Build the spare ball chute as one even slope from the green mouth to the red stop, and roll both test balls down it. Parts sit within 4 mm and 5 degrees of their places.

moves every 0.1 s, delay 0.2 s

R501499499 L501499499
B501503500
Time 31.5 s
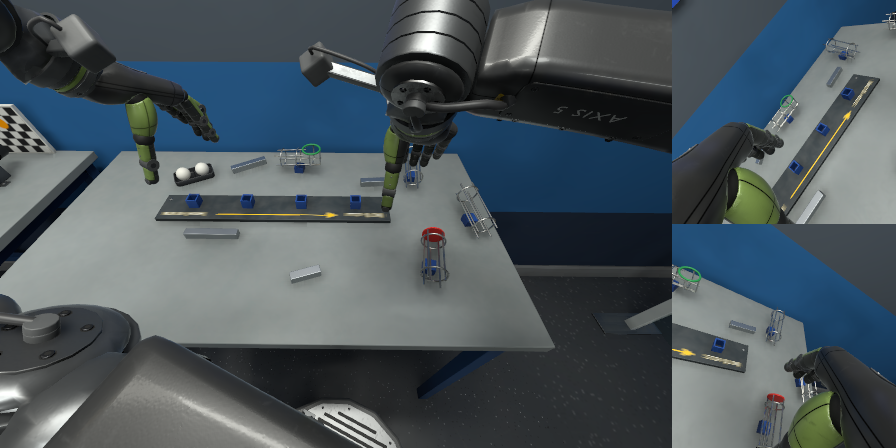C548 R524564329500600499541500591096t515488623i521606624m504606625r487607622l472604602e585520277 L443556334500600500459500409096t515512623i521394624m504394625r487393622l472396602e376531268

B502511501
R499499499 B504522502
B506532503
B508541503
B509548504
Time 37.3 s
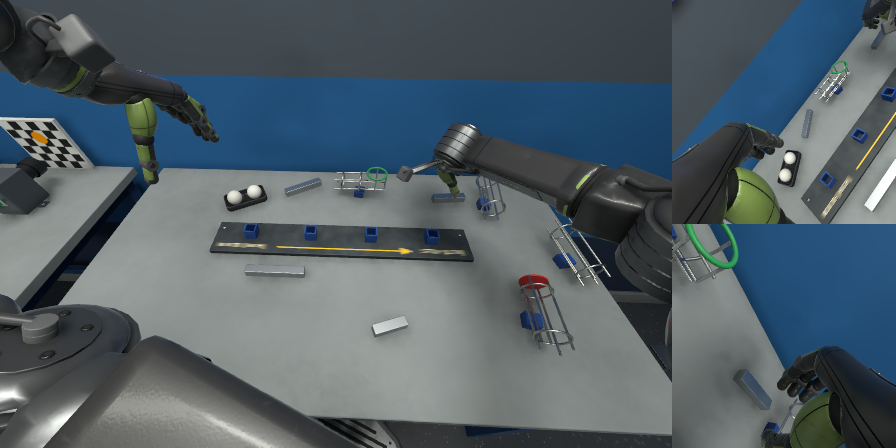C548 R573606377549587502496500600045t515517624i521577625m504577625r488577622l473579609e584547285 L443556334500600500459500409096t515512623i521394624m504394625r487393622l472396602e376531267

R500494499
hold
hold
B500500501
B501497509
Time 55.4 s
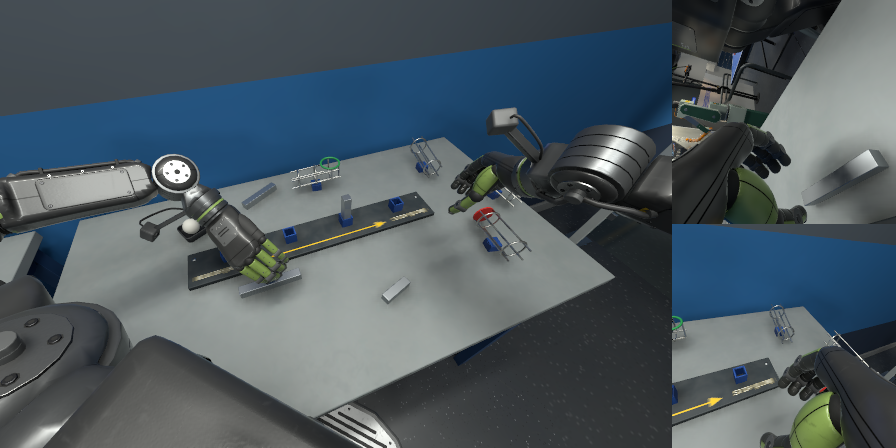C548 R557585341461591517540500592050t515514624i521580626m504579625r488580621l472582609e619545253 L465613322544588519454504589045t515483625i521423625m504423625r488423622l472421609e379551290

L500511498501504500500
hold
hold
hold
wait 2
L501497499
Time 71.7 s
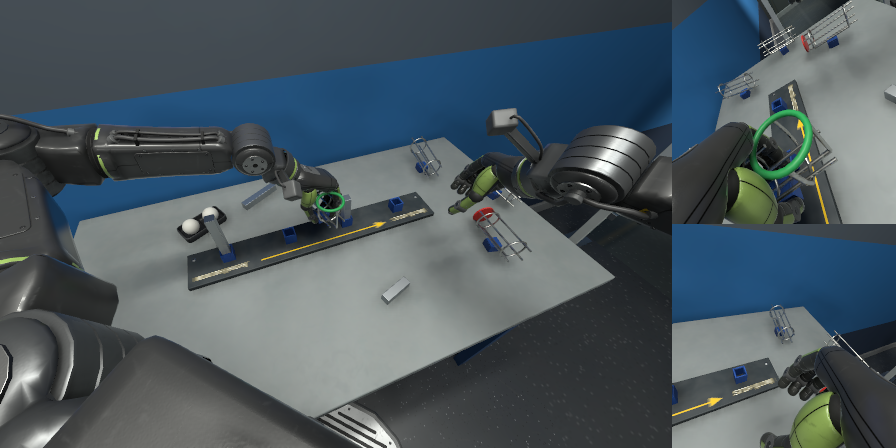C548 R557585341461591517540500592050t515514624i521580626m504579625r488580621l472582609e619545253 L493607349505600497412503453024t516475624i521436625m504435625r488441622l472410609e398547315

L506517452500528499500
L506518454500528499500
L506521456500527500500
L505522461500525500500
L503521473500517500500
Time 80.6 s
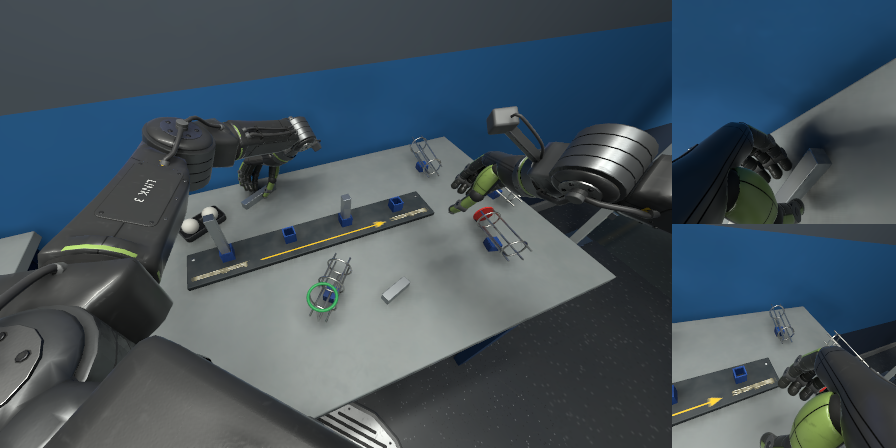C548 R557584341461591517540500592050t515514624i521580626m504579625r488580621l472582609e619545253 L446626394470587462577499436029t515475625i521430625m504432625r488431622l473428609e440557335

Lt500495500i501504500m500505500r500506500l500505500
Lt500495500i501504500m500505500r500506500l500505500
Lt500498500i501504500m500505500r500506500l500505500
Lt500500499i500505500m500500499r500506500l500505500
Li500505500m500500499r500506500l500505500
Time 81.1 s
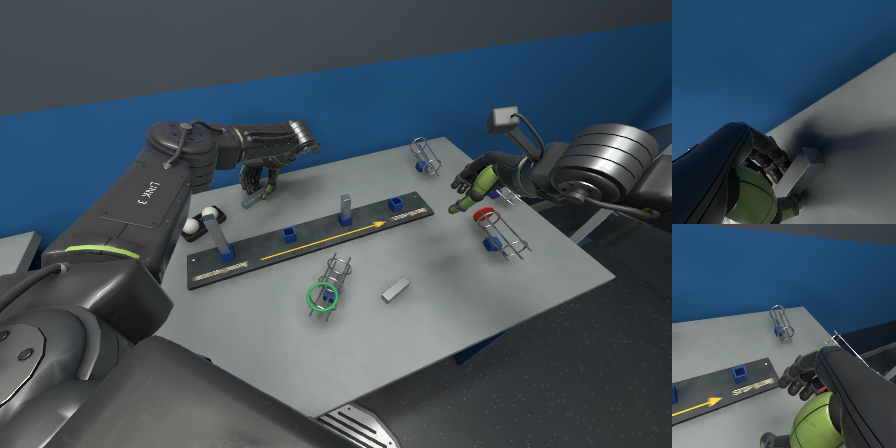C548 R557584341461591517540499592050t515514624i521580626m504579625r488580621l472582609e619545253 L445628394469587462577500437019t515470625i521434625m504438626r488440622l472435609e441558335

Li500505500r500506500l500505500
Li500506500r500505499l500505500
Li500507499r500501499l500505500
Lt500497500i500503499r500497499l501500500
Lt500489498i500505498m500502499r500496500l500499500
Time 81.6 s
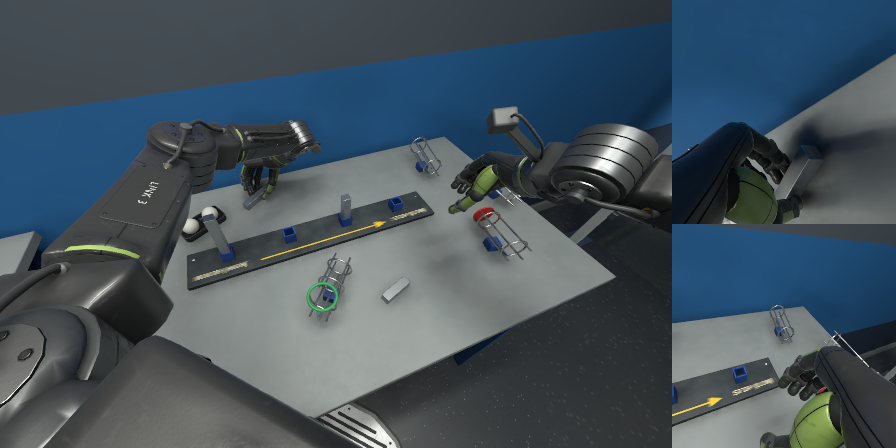C548 R557584341461591517540500592050t515514624i521580626m504579625r488580621l472582609e619545253 L445628394469587463577500437019t516472624i521438626m504438625r488447622l472443609e441558335

Lt501483495i500507497m500504498r500498500
L500499498t501482495i500509497r500502499
L500490498t502483495i500511497m500505499r500502499l500501500
L500480498500502497500e492486501
L500476497499507492500t501490497i500509497m500504499e478478497
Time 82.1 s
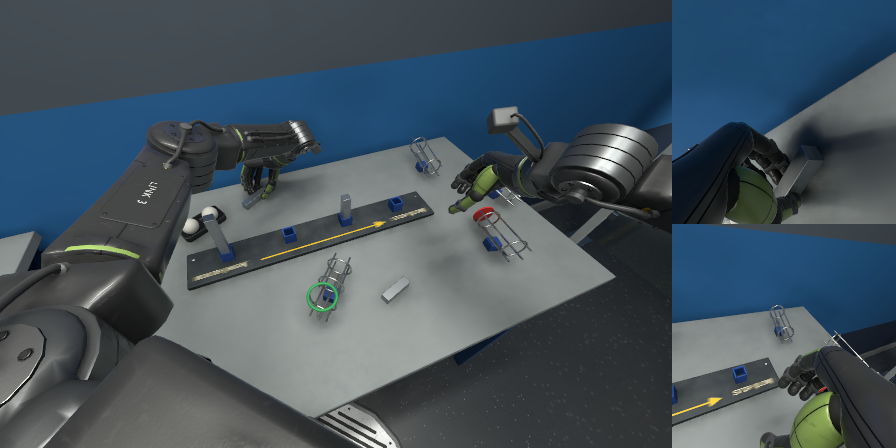C548 R557584341461591517540500592050t515514624i521580626m504579625r488580621l472582609e619545253 L445628394469587462577500436015t515469624i521439626m504438625r488445621l472443609e441558335

L501477495498512486500r500499500e465481492
L502477493498516481500t501488497i499510497m501505498e457485488
L503476492499517479500t502485496i499510497e456485484
L505477489499518479500t502483495i499511497
L506478488498518479500m500505498
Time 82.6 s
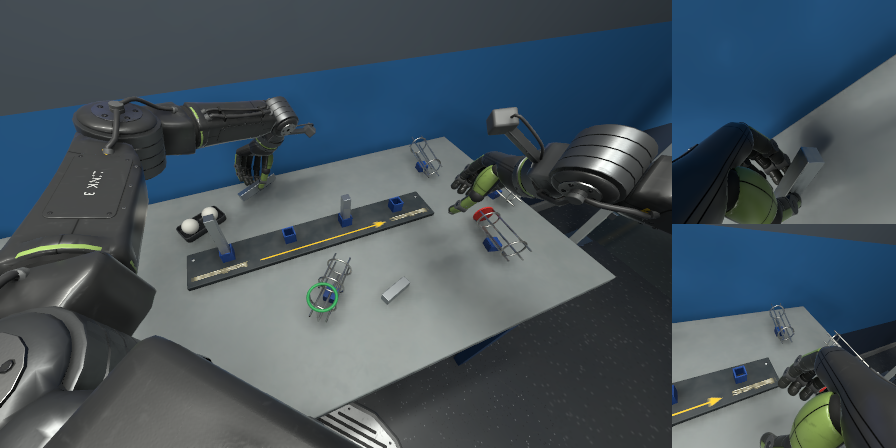C548 R557584341461591517540500592050t515514624i521580626m504579625r488580621l472582609e619545253 L446616392483592465561482423015t515469624i521439626m504439625r488445621l472444609e426549332

L507480487498518479500i499511496
L508482486498518479500
L509483485498518479500
L509485484498518479500
L510487483498518479500
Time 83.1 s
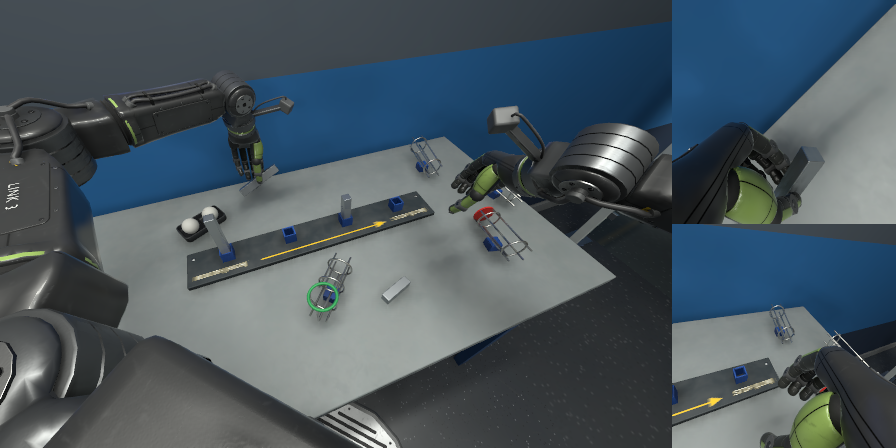C548 R557584341461591517540500592050t515514624i521580626m504579625r488580621l472582609e619545253 L451606386507593464520463409015t515469624i521439626m504439625r488445621l472444609e406546321

L510489483498518479500
L511490483498518479500
L511492482498518479500
L512493482498518479500
L512494482498518479500
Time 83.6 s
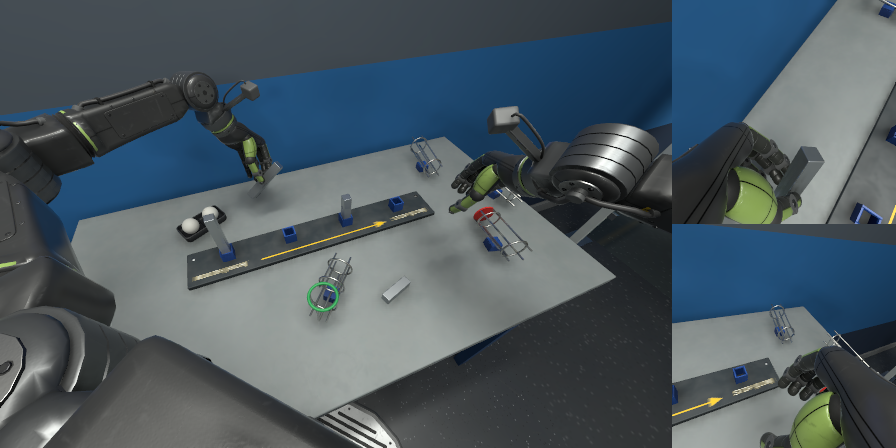C548 R557584341461591517540500592050t515514624i521580626m504579625r488580621l472582609e619545253 L457600377528585454473461412015t515469624i521439626m504439625r488445621l472444609e396549313

L512495481498518479500
L513497481498518480500
L514498481498518480500e506508506
L515499481498518479500e509507509
L514501481498518479500e511513509
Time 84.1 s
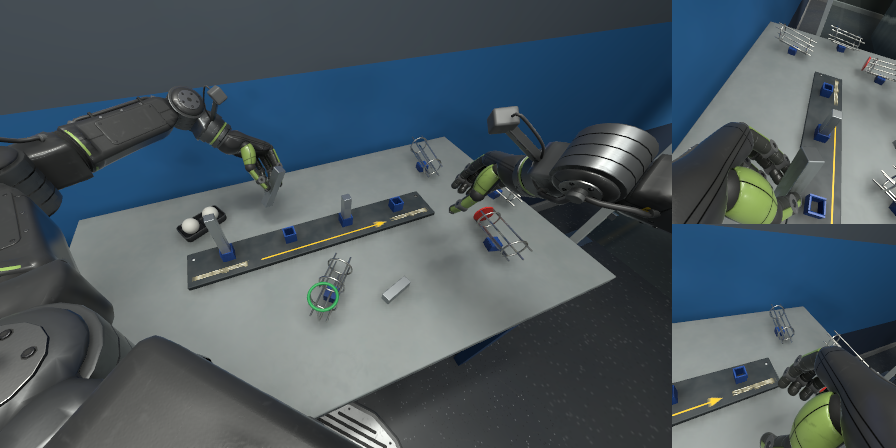C548 R557584341461591517540500592050t515514624i521580626m504579625r488580621l472582609e619545253 L464597367539569440433477429015t515469624i521439626m504439625r488445621l472444609e395554312

L514503481499519479500e514516511
L513506481499518480500e517522513
L513508484498516482500e519525511
L508512488498511488500t503483495e517525509
L504514493499506494500e513521506
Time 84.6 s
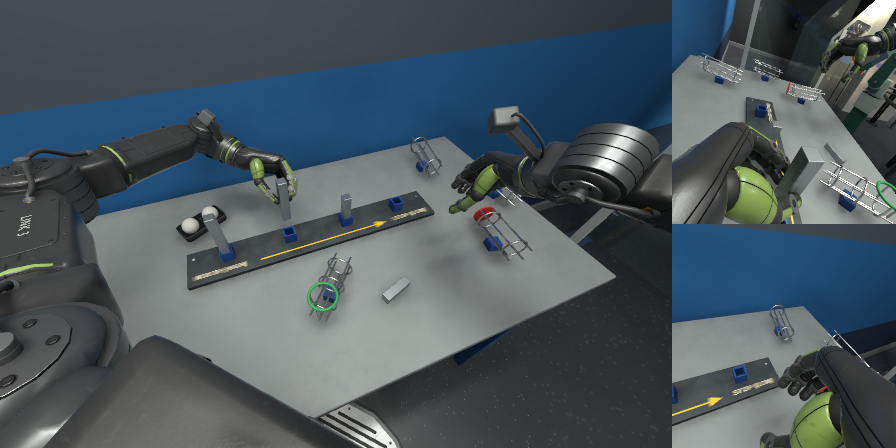C548 R557584341461591517540500592050t515514624i521580626m504579625r488580621l472582609e619545253 L471599357540552424410506457015t515469624i521439626m504439625r488445621l472444609e400561316

L501508497
L501502498500501499500
hold
hold
hold
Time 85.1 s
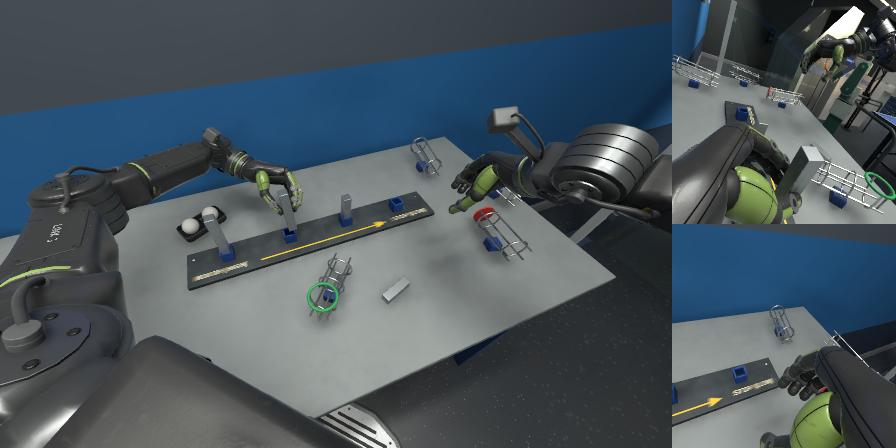C548 R557584341461591517540500592050t515514624i521580626m504579625r488580621l472582609e619545253 L473603355537547420407514465015t516469624i521439626m504439625r488445621l472444609e405569318

L499500498500499502500
L497501497500499504500
L495500497500499504500
L496501497501499503500
L499503498e500504499
L500505498500500501500e502507499
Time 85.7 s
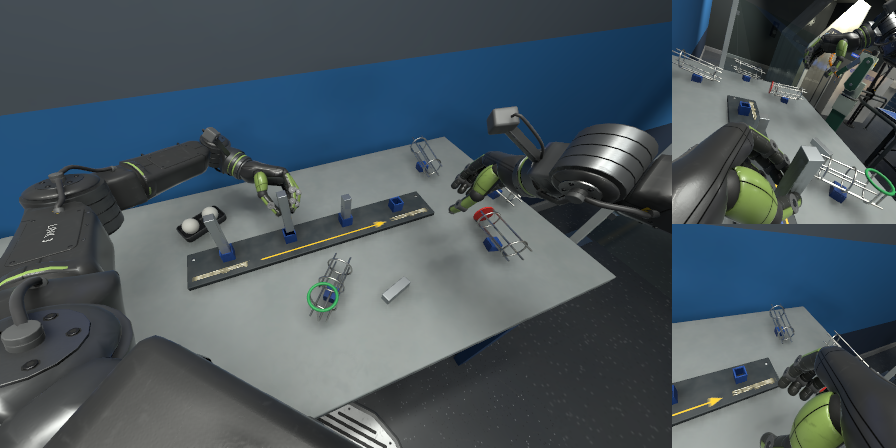C548 R557584341461591517540500592050t515514624i521580626m504579625r488580621l472582609e619545253 L471604354536549421407510463015t516469624i521439626m504439625r488445621l472444609e404569318

L501505499e503508499
L501504499
L501504498
L500504498
L500505499
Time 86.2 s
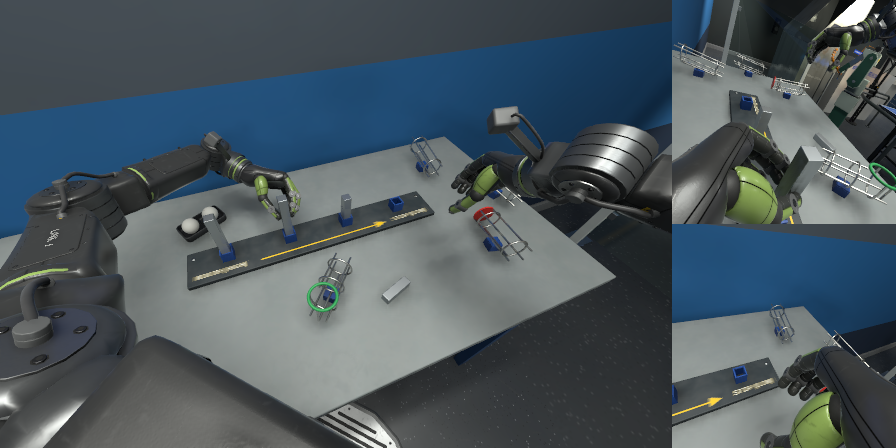C548 R557584341461591517540500592050t515514624i521580626m504579625r488580621l472582609e619545253 L471607354536549421407509463015t516469624i521439626m504439625r488445621l472444609e404571317

L500505499
L500504498
L501504498
L501504499e504508500
L500505499
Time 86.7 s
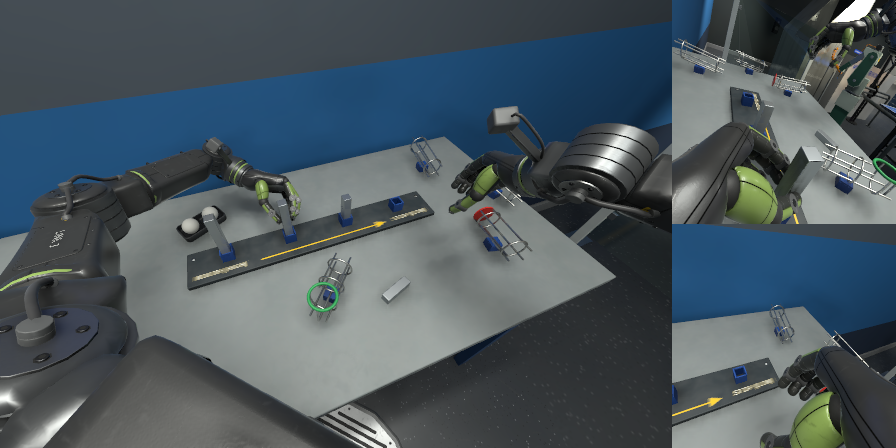C548 R557584341461591517540500592050t515514624i521580626m504579625r488580621l472582609e619545253 L471610354536549421407509463015t515469624i521439626m504439625r488445621l472444609e405572317

L500505498t502489497i500508498
L500503498
hold
L500500498
hold
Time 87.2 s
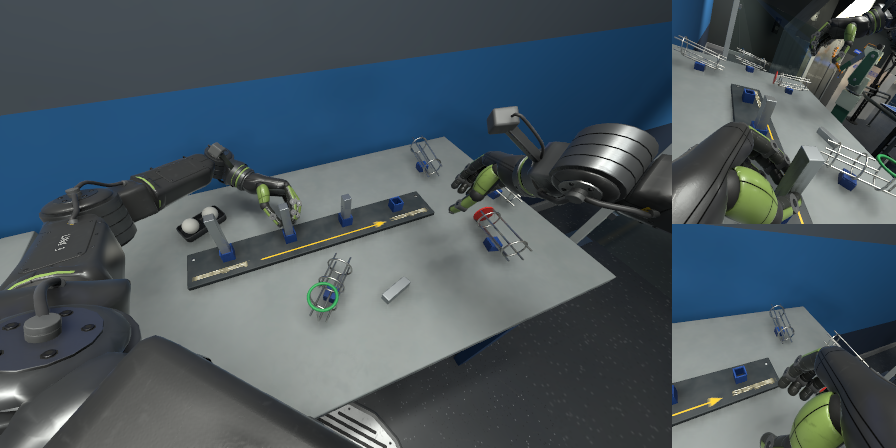C548 R557584341461591517540500592050t515514624i521580626m504579625r488580621l472582609e619545253 L471613354536549421407509463015t516469624i521439626m504439625r488445621l472444609e406575317

Lt502487496i499509497
Lt501491498i499506498m500503499
L500500499t500498500i500502500m500501500
L500499499t500502500i500498500m500498500r500498500l500498500
L500499500t500504500i500496500m500496500r500496500l500496500
Lt500507499i500492499m500493499r500490500l500491500
L500498499t499514500i500484499m500486500r500484501l500483501
Lt499511500i500488499
Lt499507500i500493500m500492500r500488501l501489500
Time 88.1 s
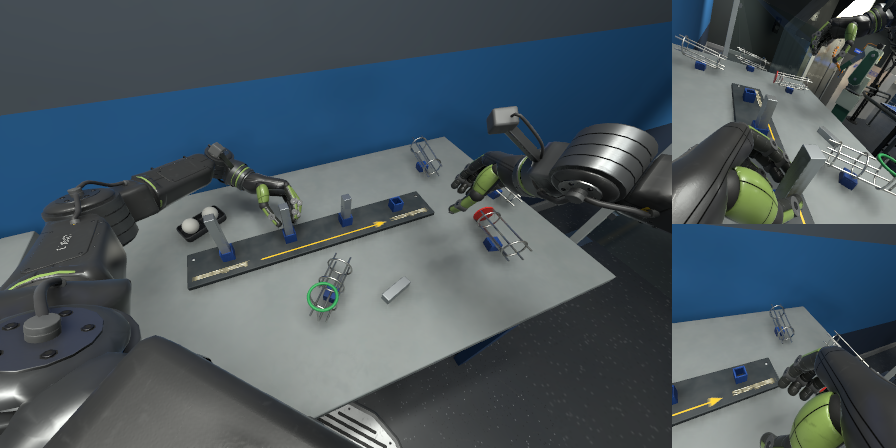C548 R557584341461591517540500592050t515514624i521580626m504579625r488580621l472582609e619545253 L471613355536549421407509463023t516473624i521434626m504435625r488441621l472440609e406575317

Lm500498500r500493500l500493499
L500497502i500501500
L496491510
L495482515502501499500
L498470512508504498500
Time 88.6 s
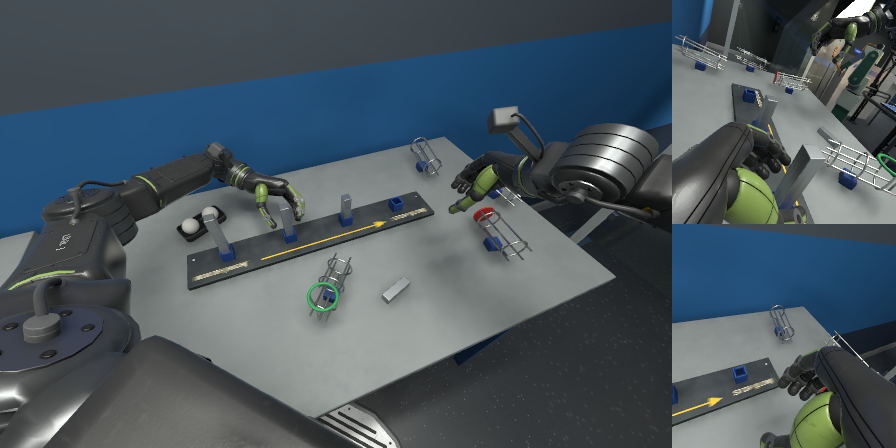C548 R557584341461591517540500592050t515514624i521580626m504579625r488580621l472582609e619545253 L471613355536549421407509463045t515483624i521423626m504423625r488423622l472422610e407575318

L503460504515508497500
L510450496521512496500
L518448489524514495500
L528455480524514495500
L536467473524514495500e496488500
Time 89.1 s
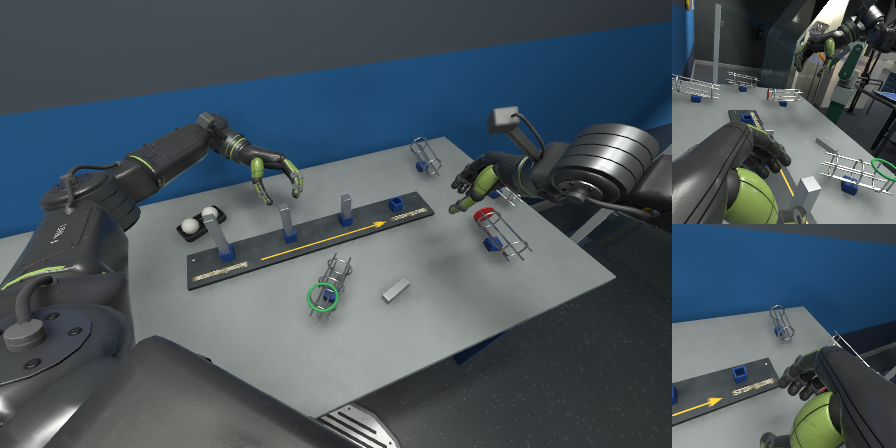C548 R557584341461591517540500592050t515514624i521580626m504579625r488580621l472582609e619545253 L471597359530563428405519476045t515484624i521424625m504423625r488423621l472421609e408569320

L541482468524514494500e498493500
L543495464524514494500e501499501
L543505462524514494500e503502502
L542513462524514495500
L541518463524514495500
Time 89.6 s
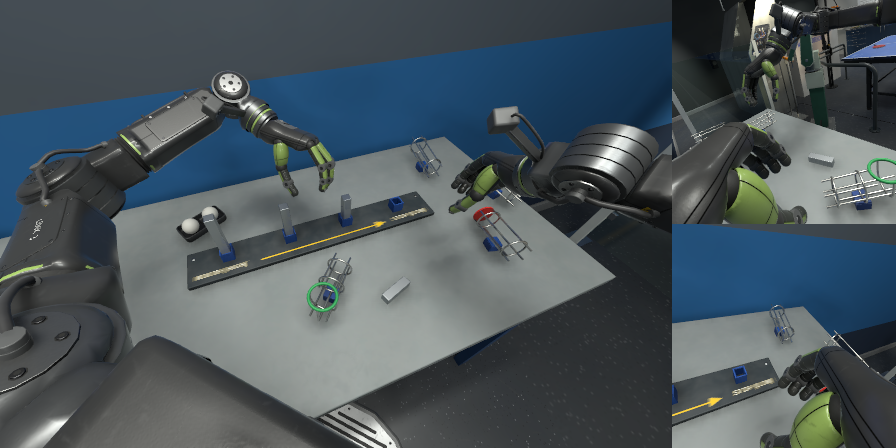C548 R557584341461591517540500592050t515514624i521580626m504579625r488580621l472582609e619545253 L489584346522587457406531514045t515484624i521424625m504423625r488423621l472421609e406564320

L539522464524514494500
L537525465524514494500
L535528465524514495500
L534531466524514495500
L532533467524514495500e521514507
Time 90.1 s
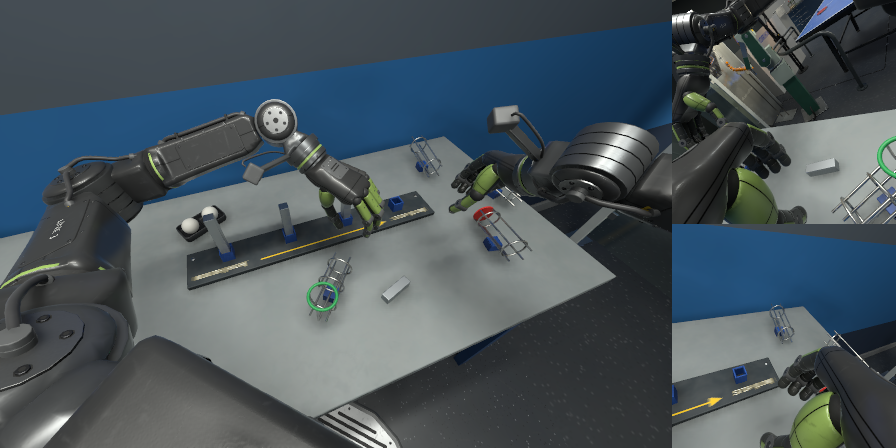C548 R557584341461591517540500592050t515514624i521580626m504579625r488580621l472582609e619545253 L510594329524597493417524551045t515484624i521424625m504423625r488423621l472421609e411568323

L530535469523514495500e522515506
L524535474521513495500
L514530484514509496500
L505521492507504498500
L501511497
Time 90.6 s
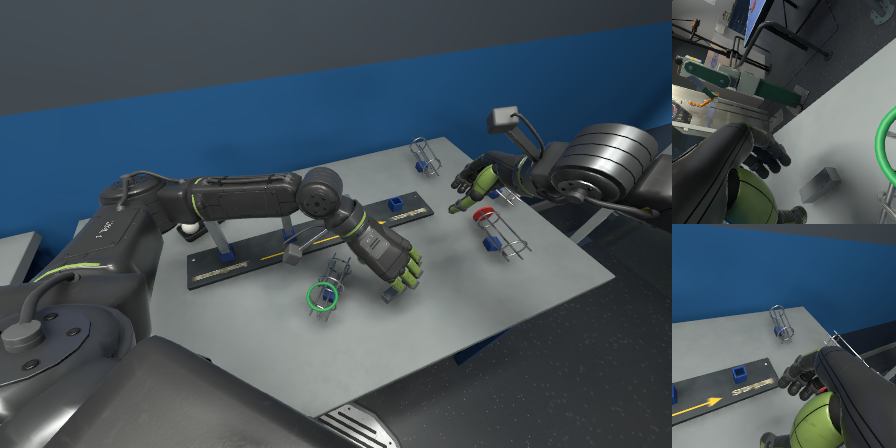C548 R557584341461591517540500592050t515514624i521580626m504579625r488580621l472582609e619545253 L526613314536590526435503576045t515484624i521424625m504423625r488423621l472421609e421577326

hold
hold
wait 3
L499499500
hold
hold
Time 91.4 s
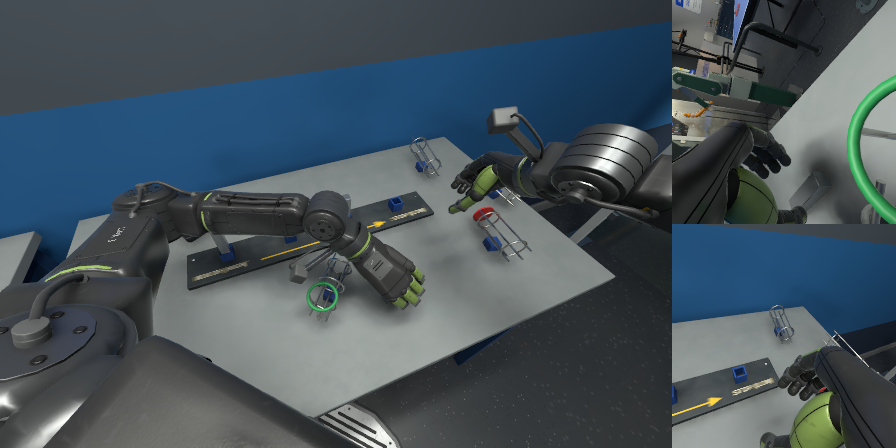C548 R557584341461591517540500592050t515514624i521580626m504579625r488580621l472582609e619545253 L528619313538587530438500578045t515484624i521424625m504423625r488423621l472421609e423580325

L499506498t500497500i500502500m500503500r500502500l500502500
L498513498t500495500i500505500m500505500r500505500l500504500
L498517498t500495500m500505500l500504500
L498517498t500496500i500505500m500505500r500505500l500504500
L499514499501501500500t500496500i500505500m500505500r500505500l501505500
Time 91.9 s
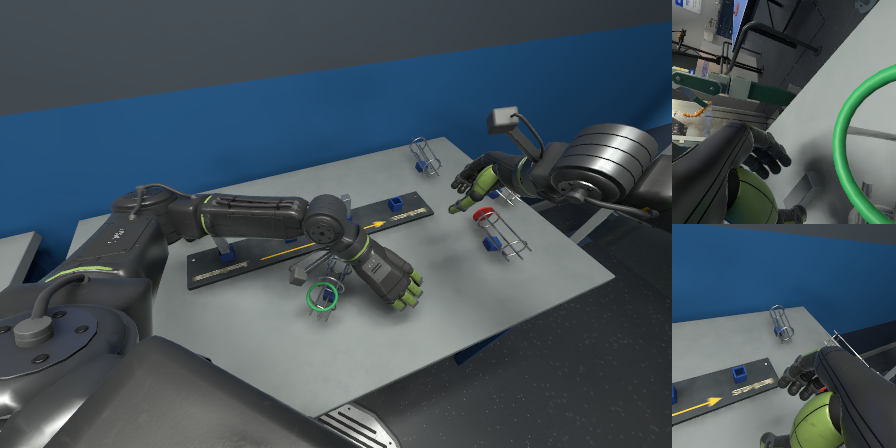C548 R557584341461591517540500592050t515514624i521580626m504579625r488580621l472582609e619545253 L528622313538587531438500578041t515481624i521425625m504426625r488425621l472423609e422581324

L500509499i500505500m500505500r500505500
L500503499500500500500t500497500i500505500m500505500r500505500l500505500
L499501499t500496500i500505500m500505500r500505500l500505500
Li500505500m500505500r500505500l500505500
Lt500496500i500505500m500505500r500505500l500505500
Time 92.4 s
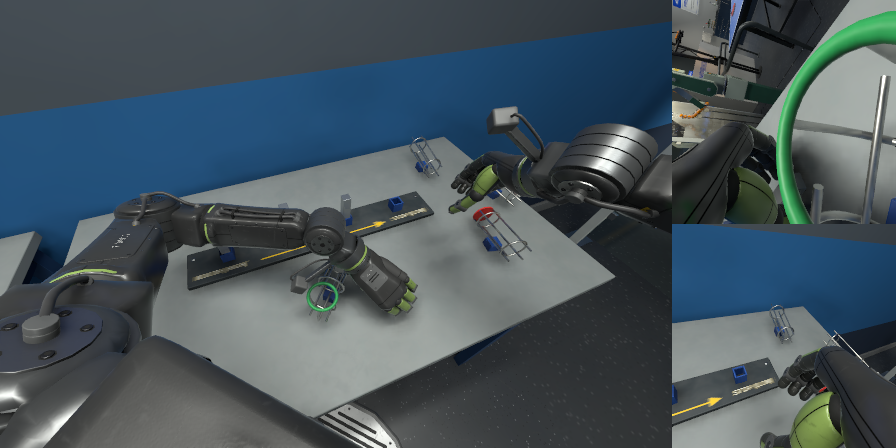C548 R557584341461591517540500592050t515514624i521580626m504579625r488580621l472582609e619545253 L528628313539587531438500579028t515476624i521433625m504433625r488433621l473429609e422584323

Lt500496500i500506500m500505500r500505500l500505500
Lt500496500i500506500m500505500r500505500l500506500
Lt500501500i500507500m500501500r500505500l500506500
Li500507499m500500499r500505500l500506500
Lt500494499i500504499m500503499r500505500l500505500
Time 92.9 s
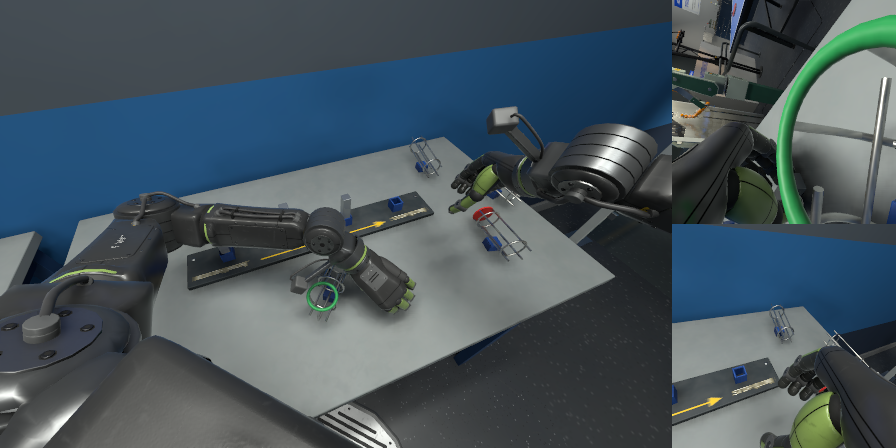C548 R557584341461591517540500592050t515514624i521580626m504579625r488580621l472582609e619545254 L528628313539587530438500579018t516472625i521438626m504439626r488440622l472437609e422584323

Lt501486496i500505497m500505498
Lt502479494i500507497m500506498
Li500508497r500502499
L499499500i500510497r500503499
L499491499t501483495
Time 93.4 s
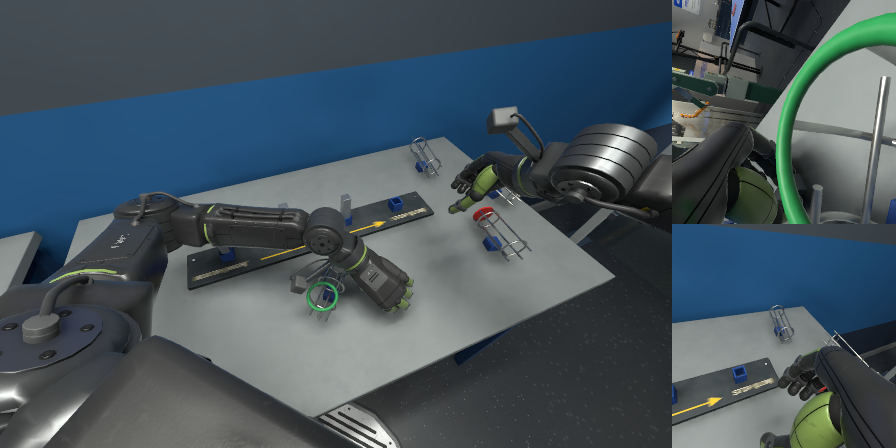C548 R557584341461591517540500592050t515514624i521580626m504579625r488580621l472582609e619545254 L528628313539587530438500579015t516471624i521440625m504441625r488446622l472444609e422584323

L500478499t500483495
L501462499t499489497i500508498m501505498r500499500
L501452499r500499500
L501447499
L500449499t500488497i499507497e506474511
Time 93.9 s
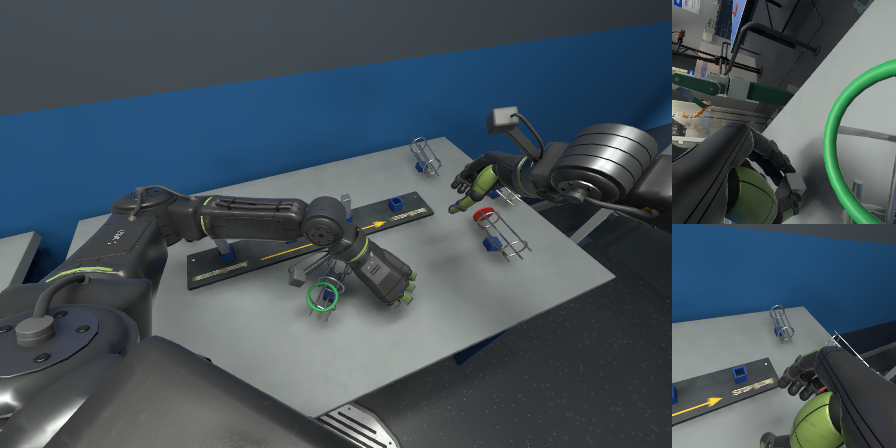C548 R557584341461591517540500592050t515514624i521580626m504579625r488580621l472582609e619545253 L527619312538587531438499579015t516470624i521440626m504440626r488449621l472444609e422580324

L500460499
L500473499
L500486498
L500495499
hold
